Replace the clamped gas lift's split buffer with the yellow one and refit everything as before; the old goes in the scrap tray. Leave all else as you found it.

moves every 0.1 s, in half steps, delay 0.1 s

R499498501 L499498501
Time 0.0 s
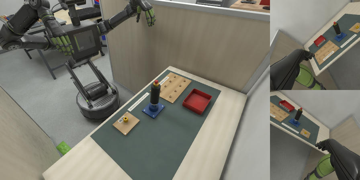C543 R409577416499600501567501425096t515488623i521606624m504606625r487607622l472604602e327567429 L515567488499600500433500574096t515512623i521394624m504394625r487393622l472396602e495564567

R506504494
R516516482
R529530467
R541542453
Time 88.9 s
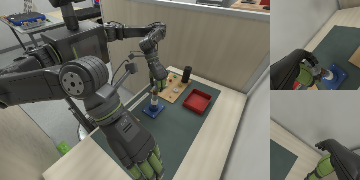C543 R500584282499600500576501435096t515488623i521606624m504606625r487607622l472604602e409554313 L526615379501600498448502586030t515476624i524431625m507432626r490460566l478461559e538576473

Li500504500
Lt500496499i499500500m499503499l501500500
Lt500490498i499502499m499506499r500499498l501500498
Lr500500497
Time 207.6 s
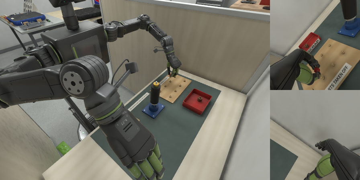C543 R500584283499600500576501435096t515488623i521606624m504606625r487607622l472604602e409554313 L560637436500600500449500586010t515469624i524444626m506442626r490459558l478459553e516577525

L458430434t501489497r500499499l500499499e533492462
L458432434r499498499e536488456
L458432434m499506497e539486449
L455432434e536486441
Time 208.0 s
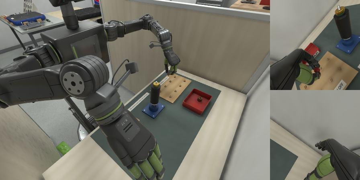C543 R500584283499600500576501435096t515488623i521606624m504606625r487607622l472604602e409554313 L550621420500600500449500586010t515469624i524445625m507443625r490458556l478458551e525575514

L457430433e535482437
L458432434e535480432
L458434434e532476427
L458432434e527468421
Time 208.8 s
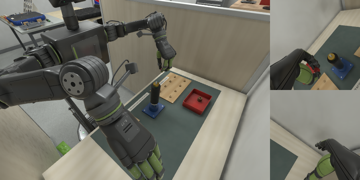C543 R500584282499600500576501435096t515488623i521606624m504606625r487607622l472604602e409554313 L533594391500600500449500586010t515469624i524445625m506443625r490457556l478458551e536563482

L463494443
L473500462
L486502483
hold
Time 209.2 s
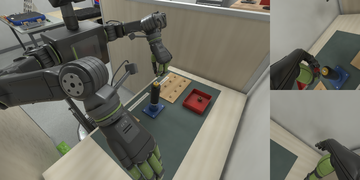C543 R500584282499600500576501435096t515488623i521606624m504606625r487607622l472604602e409554313 L526593379500600500449500586010t515469624i524445625m506443625r490457556l478458551e537562472

hold
hold
hold
hold
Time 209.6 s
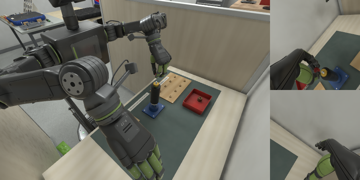C543 R500584282499600500576501435096t515488623i521606624m504606625r487607622l472604602e409554313 L526594379500600500449500586010t515469624i524445625m506443625r490457556l478458551e537562472

L499498503
L500500504
hold
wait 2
L498512501
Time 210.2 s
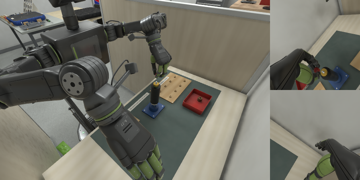C543 R500584282499600500576501435096t515488623i521606624m504606625r487607622l472604602e409554313 L526594380500600500449500586010t515469624i524445625m506443625r490457556l478458551e537562472

L497526499
L496532500
L497528502
L498522501
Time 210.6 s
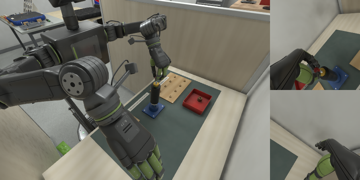C543 R500584282499600500576501435096t515488623i521606624m504606625r487607622l472604602e409554313 L526599379500600500449500586010t515469624i524445625m506443625r490457556l478458551e537565472

L498516501
L498508501t500489497m500506497
hold
hold
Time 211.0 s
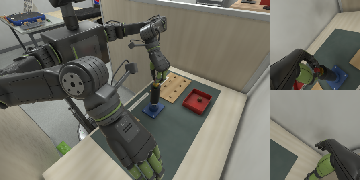C543 R500584282499600500576501435096t515488623i521606624m504606625r487607622l472604602e409554313 L526603379500600500449500586010t515469624i524445625m506443625r490457556l478458551e537566472

hold
L498500501
L498504501t500492498i499503499m500505498
Lt500497499i500501499m500502499
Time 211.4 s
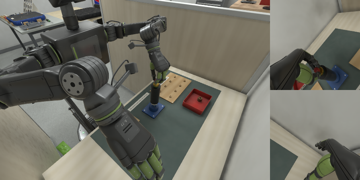C543 R500584282499600500576501435096t515488623i521606624m504606625r487607622l472604602e409554313 L526603379500600500449500586010t515469624i524445625m506443625r490457556l478458551e537567472

Lt500501500i500499500m500499500
Lt500503500i500497500m500497500
Lt500505500i500495500m500495500
Lt500507500i501488500m500490500r500502504l501502502
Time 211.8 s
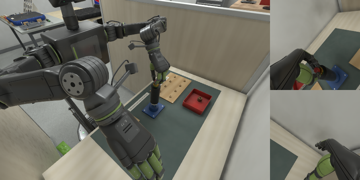C543 R500584282499600500576501435096t515488623i521606624m504606625r487607622l472604602e409554313 L526603379500600500449500586014t515471624i524443625m506440625r490457556l478458551e537567472

Lt500503500i500490500m500492500r500501504l500501503
Lt501500500i499494500m500496500r500502507l501502506
Lt500498500l500500504
Lr500500504
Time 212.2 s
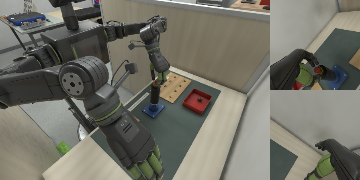C543 R500584282499600500576501435096t515488623i521606624m504606625r487607622l472604602e409554313 L526603379500600500449500586027t515475624i524433625m506432625r490459561l478460556e537567472

L499494503r500500502l500500502
L499480503r500500502e498484501
L499466503
L499462503r500500502l501500501
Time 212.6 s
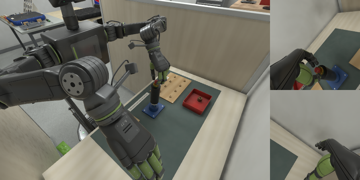C543 R500584282499600500576501435096t515488623i521606624m504606625r487607622l472604602e409554313 L526601379500600500449500586026t515474624i524433625m506433625r490460565l478460558e537564473

L499468503
L499480503
Ll500501501
hold
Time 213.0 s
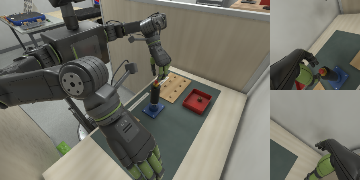C543 R500584282499600500576501435096t515488623i521606624m504606625r487607622l472604602e409554313 L526596380500600500449500586026t515474624i524433625m506433625r490459566l479460559e537562472

hold
Lt505498501i501496501m500499500
L498498501t528485497i502477501m500487504r500501504l501500501
Lt547466485i503449491m500460503r499491534l500500514
Lt547449468i502439479m499431489r494449554l492477541
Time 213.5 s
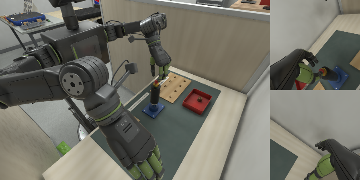C543 R500584282499600500576501435096t515488623i521606624m504606625r487607622l472604602e409554313 L526596380500600500449500586032t541462622i526410626m506418629r490461575l479462563e537562472

Lt522441457i501448472m498435480r493406533l483436537
Lt497452462i500473481m498454475r494404498l481422514
Lt486470477i500489490l487441490
Lt488488492i500495495m500491491l495471482
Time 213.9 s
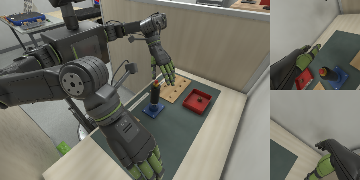C543 R500584282499600500576501435096t515488623i521606624m504606625r487607622l472604602e409554313 L526596380500600500449500586032t565403579i527360601m505352608r483366608l461395599e537562472

Lt494496499r500495494l500490492
L499504498496500498500t497499500l500495495
L502514492491500494500m500499499l501498498
L506528484484500489500
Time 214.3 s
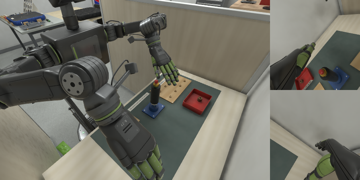C543 R500584282499600500576501435096t515488623i521606624m504606625r487607622l472604602e409554313 L526597378502600497449504586030t555396574i527356597m505346602r483356597l460379588e537564473

L509540477475500487500l500501501
L509548473471500485500m500501500l500498497
L509550473470500483500
L508550471469500482500
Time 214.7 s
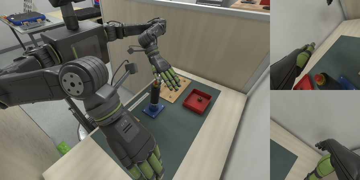C543 R500584282499600500576501435096t515488623i521606624m504606625r487607622l472604602e409554313 L529607372513597478450526583029t555396574i527356597m505347603r483356597l461380589e538573475

L509550473470500483500
L506542477474500486500
L505532485481500489500e496534498
L502524492490500492500e498524501
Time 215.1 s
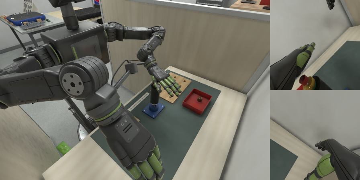C543 R500584282499600500576501435096t515488623i521606624m504606625r487607622l472604602e409554313 L531616366523589461454545576029t555396574i527356597m505347602r483356597l461380588e537583475

L501524497496500498500e497522499
L500520500e498512497
L498510501
hold
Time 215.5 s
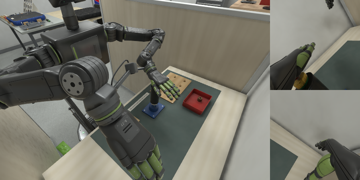C543 R500584282499600500576501435096t515488623i521606624m504606625r487607622l472604602e409554313 L532620366524588460454547576029t555396574i527356597m505347602r483356597l461380588e537586475

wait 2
L499500503
L499506503
L499512503
L500514500t499500500l499498497
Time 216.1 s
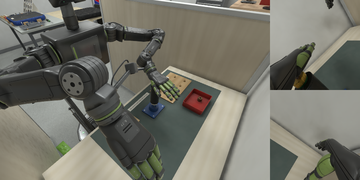C543 R500584282499600500576501435096t515488623i521606624m504606625r487607622l472604602e409554313 L532621366524588460455547576029t555396574i527356597m505347602r483356597l461379588e537587475

L501514502
L501520502
L501524502t502500500
L501526502
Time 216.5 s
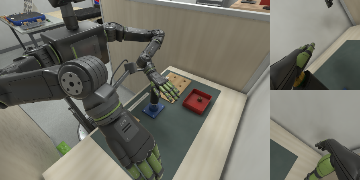C543 R500583282499600500576501435096t515488623i521606624m504606625r487607622l472604602e409554313 L531622366524588460455547576029t554396574i527356597m505347602r483356597l461380588e537587475

L501528502
L502530503t499500501
hold
L502530503t499500500
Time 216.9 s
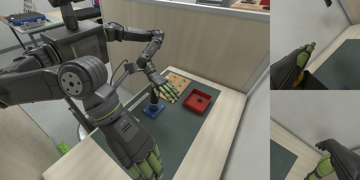C543 R500584283499600500576501435096t515488623i521606624m504606625r487607622l472604602e409554313 L531623366524589461455546577030t557397574i527356597m505347602r483356597l461380588e537587475

Lt501500500
Lt499500500
L503530501t499499500
hold
hold
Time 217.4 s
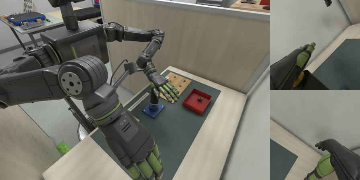C543 R500584283499600500576501435096t515488623i521606624m504606625r487607622l472604602e409554313 L531623366524589462455545577030t556396575i527356597m505347602r483356597l461380588e537587475

L503490501t500500499
L505476504t497499500
L509442511t498499500
L510416527t499499500
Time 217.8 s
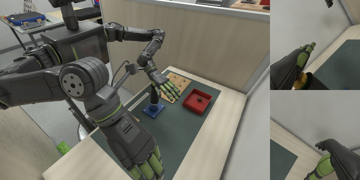C543 R500584282499600501576501435096t515488623i521606624m504606625r487607622l472604602e409554313 L532618366523589461454545576029t555396574i527356597m505347602r483356597l460379588e537585476

L520414554496500498500e498452563
L530436576e489458590
Re503502501 L538454589t501501500e477470605
L542462594
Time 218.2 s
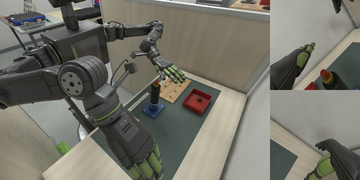C543 R500583282499600500576501435096t515488623i521606624m504606625r487607622l472604602e409554313 L538603381524588460455547576029t556396574i527356597m505347602r483356597l460379588e535576493

L542468594
L536472586
L529478567
L519482545t499499500
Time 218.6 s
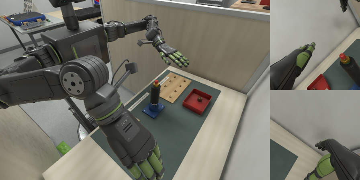C543 R500584283499600500576501435096t515488623i521606624m504606625r487607622l472604602e409554313 L546598399524588459455547576030t556397574i527356597m505347602r483356597l460379588e526574513

L510490522
hold
hold
Lt501500500
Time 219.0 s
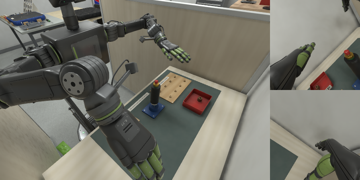C543 R500584282499600500576501435096t515488623i521606624m504606625r487607622l472604602e409554313 L548597402524588460455547576029t555396574i527356597m505347602r483356597l460379588e524574516

hold
Ll500501501
Lt497499500l500498497
L497498499
Lt500500501
hold
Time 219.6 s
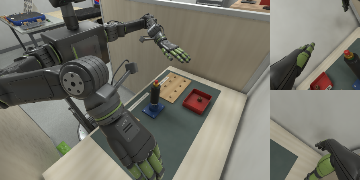C543 R500584283499600500576501435096t515488623i521606624m504606625r487607622l472604602e409554313 L548597401524588460455547576029t554395574i527356597m505347602r483356597l461380588e524574516

hold
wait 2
Lt499499500
hold
hold
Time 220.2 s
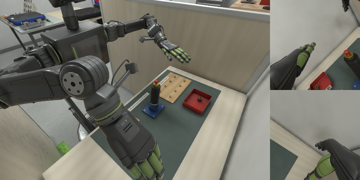C543 R500584283499600500576501435096t515488623i521606624m504606625r487607622l472604602e409554313 L548597402524588460455547576029t556396575i527356597m505347602r483356597l461379588e524574516

Lt501500500
Lt500500499
Lt499500500
Lt497499500
Lt494498501
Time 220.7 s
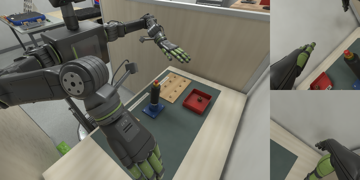C543 R500584283499600500576501435096t515488623i521606624m504606625r487607622l472604602e409554313 L548597402524588460455547576030t557397574i527356597m505347602r483356597l461379588e524574516

Lt498499500
Lt501500500
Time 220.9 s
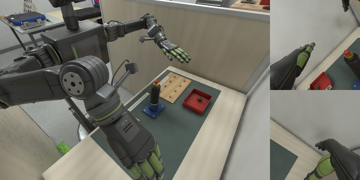C543 R500584283499600500576501435096t515488623i521606624m504606625r487607622l472604602e409554313 L548597402524588460455547576028t553395575i527356597m505347602r483356597l461379588e524574516

hold
hold
Lt501500500
hold
Lt501500500
Lt499500500
hold
Lt501500500
Lt501500500
hold
Lt499500500
Lt501500500l500501501
Lt499500500l499498497
hold
Lt499500500
hold
hold
hold
hold
hold
hold
hold
hold
hold
hold
hold
hold
hold
Ll500501501
Ll500498497
hold
hold
hold
hold
hold
hold
hold
hold
hold
hold
hold
hold
hold
hold
hold
hold
hold
hold
hold
Ll500501501
Ll499498497
hold
hold
hold
hold
hold
hold
Ll500498497
hold
hold
hold
hold
hold
hold
hold
hold
hold
hold
hold
hold
hold
hold
hold
hold
hold
hold
hold
hold
hold
hold
hold
hold
hold
hold
Ll500501501
Ll499498497
hold
hold
hold
hold
Ll500498497
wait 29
Ll500501501
Ll499498497
hold
hold
hold
hold
Ll500498497
done
